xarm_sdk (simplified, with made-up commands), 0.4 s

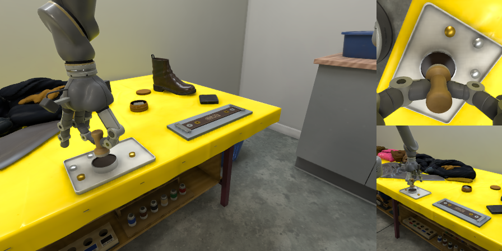R 657 83 74, 0 0 -100, 100 9 0, 15, tips 0 -21 157, 30 98 175, 0 17 159, -30 98 175. Base. Camera 233 342 338, 46 -77 -44, -86 -51 -2
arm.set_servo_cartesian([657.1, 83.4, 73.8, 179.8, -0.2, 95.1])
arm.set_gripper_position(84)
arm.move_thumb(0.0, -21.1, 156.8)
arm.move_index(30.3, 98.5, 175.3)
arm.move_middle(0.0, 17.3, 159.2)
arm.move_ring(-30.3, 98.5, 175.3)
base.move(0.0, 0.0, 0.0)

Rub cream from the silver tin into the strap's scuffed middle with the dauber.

arm.set_servo_cartesian([656.9, 83.3, 47.6, 179.8, -0.2, 95.1])
arm.set_gripper_position(1)
arm.move_thumb(0.0, -7.0, 149.8)
arm.move_index(30.3, 98.3, 175.4)
arm.move_middle(0.0, -6.1, 145.7)
arm.move_ring(-30.3, 98.3, 175.5)
base.move(0.1, 0.0, 0.0)
